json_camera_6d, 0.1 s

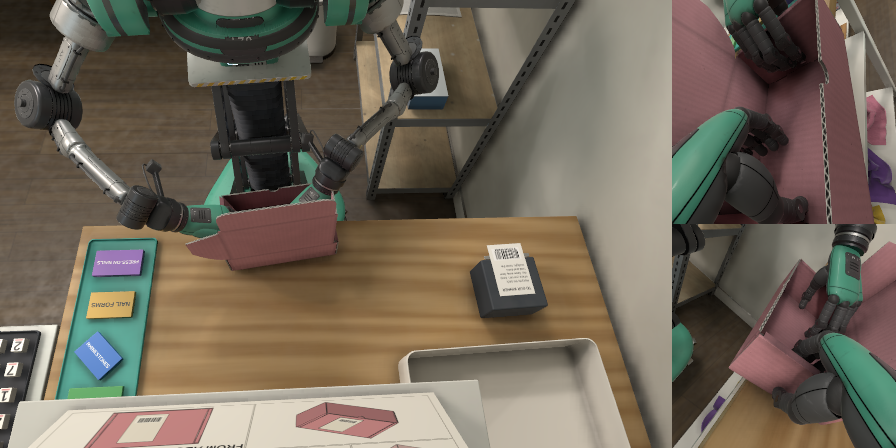R -252 17 964, 5 41 91, 98 -19 3, 18, tips 16 45 122, 21 77 125, 4 78 125, -13 78 121, -27 83 109. L -72 9 988, 2 54 84, 79 -53 32, 62, tips 14 -7 124, 21 -84 125, 4 -86 125, -12 -86 121, -28 -88 110. Base. Camera 1696, 5 -43 -90
{"right": {"position": [-0.252, 0.017, 0.964], "rotation": [-0.189, -0.889, 0.418, 0.981, -0.194, 0.030], "gripper": 0.018, "thumb": [0.016, 0.045, 0.122], "index": [0.021, 0.077, 0.125], "middle": [0.004, 0.078, 0.125], "ring": [-0.013, 0.078, 0.121], "little": [-0.027, 0.083, 0.109]}, "left": {"position": [-0.072, 0.009, 0.988], "rotation": [-0.618, -0.651, 0.441, 0.786, -0.528, 0.321], "gripper": 0.062, "thumb": [0.014, -0.007, 0.124], "index": [0.021, -0.084, 0.125], "middle": [0.004, -0.086, 0.125], "ring": [-0.012, -0.086, 0.121], "little": [-0.028, -0.088, 0.110]}, "base": [0.000, 0.000, 0.000]}

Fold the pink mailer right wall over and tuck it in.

{"right": {"position": [-0.250, 0.016, 0.962], "rotation": [-0.189, -0.888, 0.419, 0.981, -0.189, 0.041], "gripper": 0.000, "thumb": [0.019, 0.073, 0.106], "index": [0.021, 0.061, 0.122], "middle": [0.004, 0.070, 0.123], "ring": [-0.012, 0.074, 0.121], "little": [-0.027, 0.083, 0.109]}, "left": {"position": [-0.072, 0.013, 0.998], "rotation": [-0.617, -0.655, 0.436, 0.787, -0.533, 0.311], "gripper": 0.063, "thumb": [0.015, -0.009, 0.125], "index": [0.022, -0.087, 0.125], "middle": [0.004, -0.086, 0.125], "ring": [-0.012, -0.086, 0.121], "little": [-0.028, -0.088, 0.110]}, "base": [0.000, 0.000, 0.000]}
